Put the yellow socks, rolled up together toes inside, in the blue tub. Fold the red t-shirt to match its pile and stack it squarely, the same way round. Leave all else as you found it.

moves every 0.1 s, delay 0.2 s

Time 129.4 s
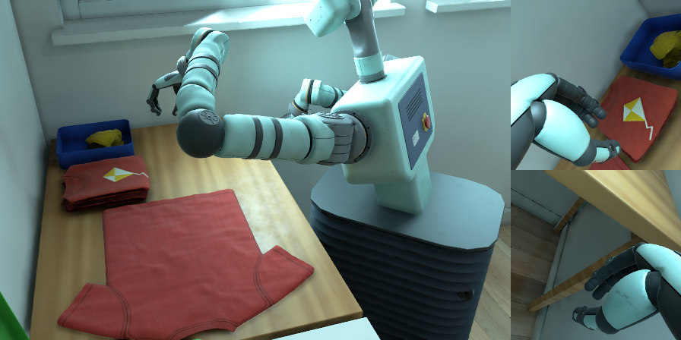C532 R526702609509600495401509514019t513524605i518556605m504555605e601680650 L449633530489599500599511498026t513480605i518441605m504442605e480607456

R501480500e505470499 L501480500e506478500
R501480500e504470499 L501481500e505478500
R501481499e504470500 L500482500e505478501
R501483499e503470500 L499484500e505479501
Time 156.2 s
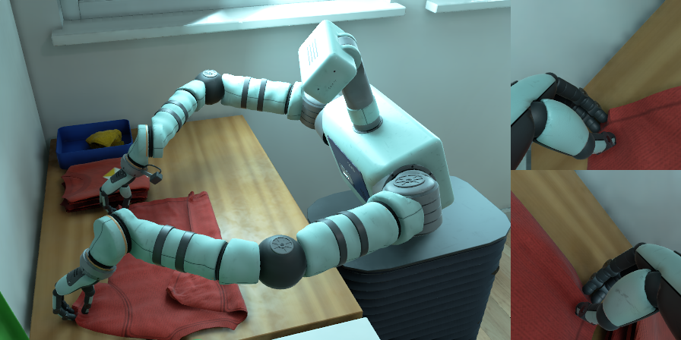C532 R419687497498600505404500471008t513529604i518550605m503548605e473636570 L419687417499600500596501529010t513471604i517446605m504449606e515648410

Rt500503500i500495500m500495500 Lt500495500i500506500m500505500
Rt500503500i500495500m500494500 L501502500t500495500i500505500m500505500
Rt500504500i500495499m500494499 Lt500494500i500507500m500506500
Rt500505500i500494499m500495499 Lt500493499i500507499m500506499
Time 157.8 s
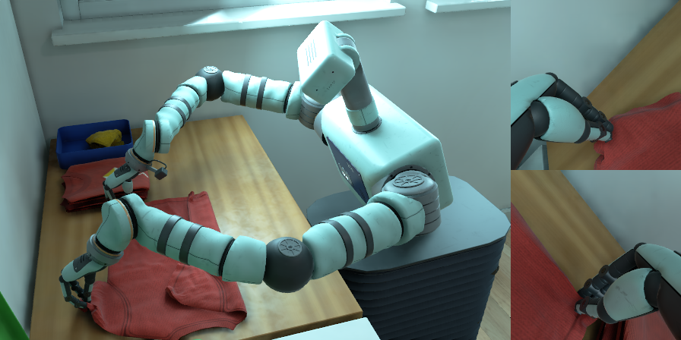C532 R422682498492600502404493471000t515531605i520542605m507541607e474634574 L425677419498600499596502529000t511464605i517460605m501457607e519644403

R510491503497500506500e503497509 L527475507500500501500
R510493503497499505500e503497508 L526478508500500501500
R510494504497499505500 L527480509500501501500
R511495504497500505500 L528482509500500501500
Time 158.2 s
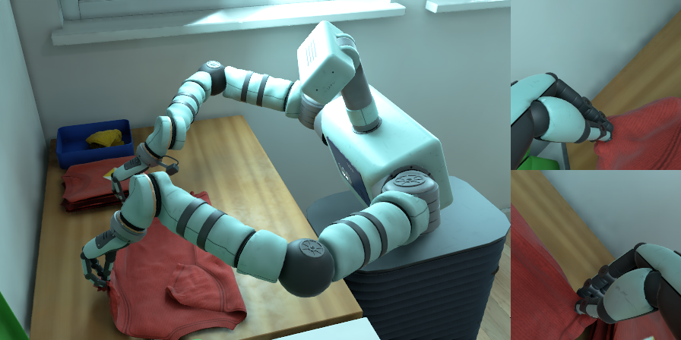C532 R425679499482598498406482471000t515531605i521541605m507541607e475632579 L436666422495600499595505529000t511464605i517460605m501457607e526637395

R511495504497500505500 L529484508500500501500
R510496503497500505500 L527487508
R506498502498500503500 L518492506
R503499501
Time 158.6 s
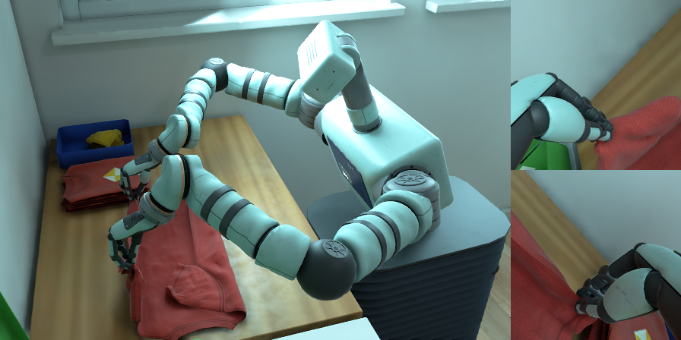C532 R429677500475597493407475472000t515531605i521541605m507541607e477632583 L447660425493600498595507529000t511464605i517460605m501457607e532634391

hold
hold
L501498500
hold
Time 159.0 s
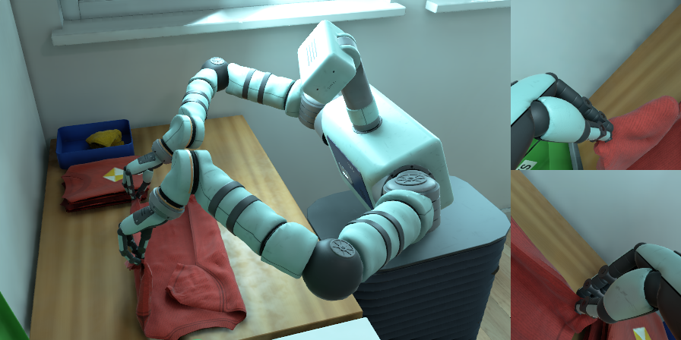C532 R430677500474596492408473472000t515531605i521541605m507541607e477632584 L449659426494600498596507529000t511464605i517460605m501457607e534633389

L501498500
L500498500
hold
hold
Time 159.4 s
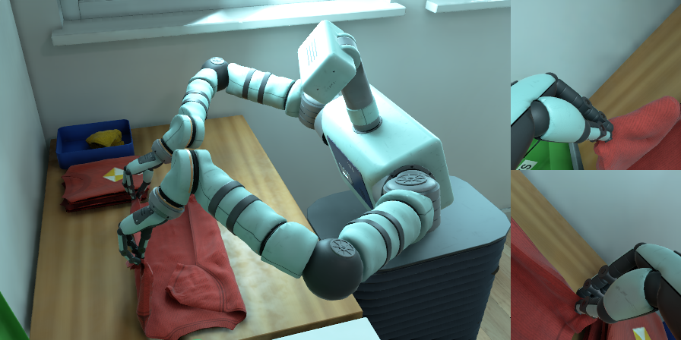C532 R430677500474596492408473472000t515531605i521541605m507541607e477632584 L449659426494600498596507529000t511464605i517460605m501457607e534633390

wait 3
R506500502499500504500 L515504504499500502500
R511501503498500507500 L529509508499500503500
R512501504498500507500 L533511510499500503500
R511502504498500507500 L531513509499500502500
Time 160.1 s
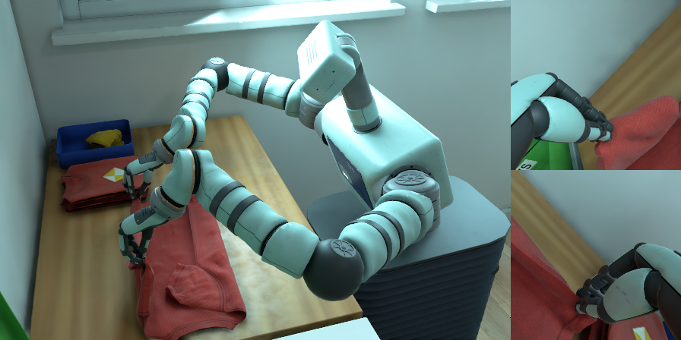C532 R430678501472596492408471472000t515531605i521541605m507541607e477633585 L451660426492600498595508529000t511464605i517460605m501457607e535633388

R510504503498500507500 L528515509499500502500
R510504502498500507500 L525517508500500502500
R510505503498500507500 L524519507500500502500
R509505503498500507500 L523520507499500502500
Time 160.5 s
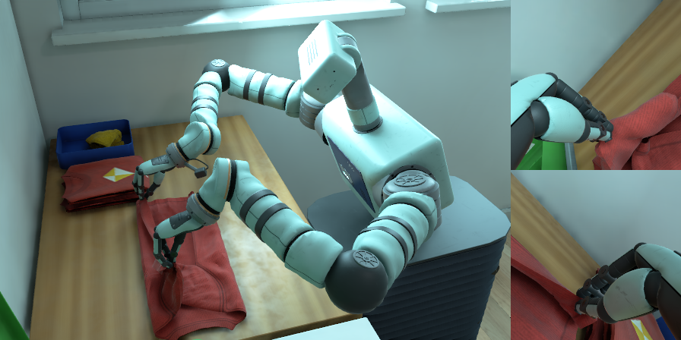C532 R435679502462592489412460473000t515531605i521541605m507541607e478635587 L464666430488599496595513529000t511464605i517460605m501457607e542634383

R508506503498500507500 L521520506499500502500
R507507502498500506500 L517520505
R506506501498500505500e498506499 L513518504500500500500
R505504501499500504500e499504499 L510514503
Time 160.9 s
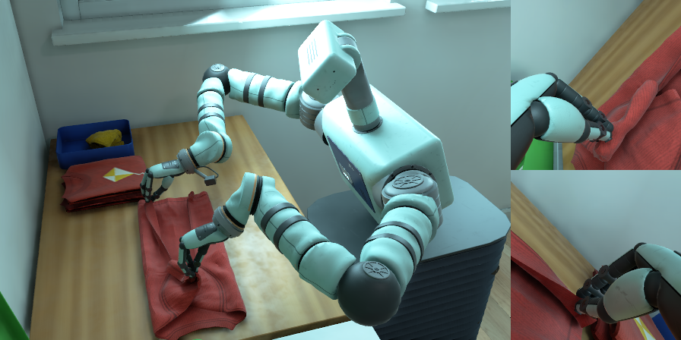C532 R438682503451586485418449475000t515531605i521541605m507541607e478641589 L475677433483598495594517529000t511464605i517460605m501457607e547638380

R504503501 L508510502
R504502501500500501500 L506506503
R503502501500500501500 L504504502
hold
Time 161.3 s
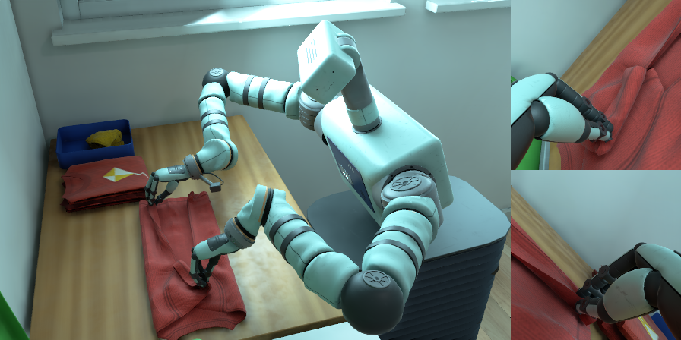C532 R440684503447583484420445476000t515531605i521541605m507541607e478642589 L478682434483598495594518529000t511464605i517460605m501457607e548640380

hold
hold
hold
hold
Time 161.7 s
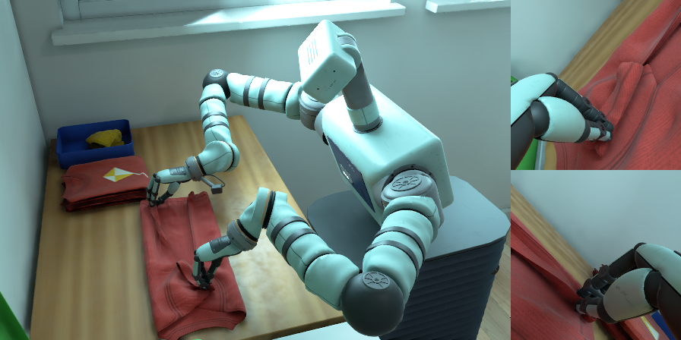C532 R440685503447583484421444476000t515531605i521541605m507541607e478643589 L479684435484599495594517528000t511464605i517460605m501457607e548640380

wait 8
R502499500501500494500 L503499501501500498500
R504499500503500488500t500520492i496491496m497493496 L504499501501500497500t503481492i499508496m503507496
R505499499504500487500t499506497i497501499m497504498 L505499501501500496500t502497498i500495500m502497498
R505498500504500488500t498493499i498513501m499515500 L505499501501500495500t501512500i501484501m501487500
R505498501503500488500t499489499i500517501m500517499 L505499501501500495500t500517499i500484501m501488498
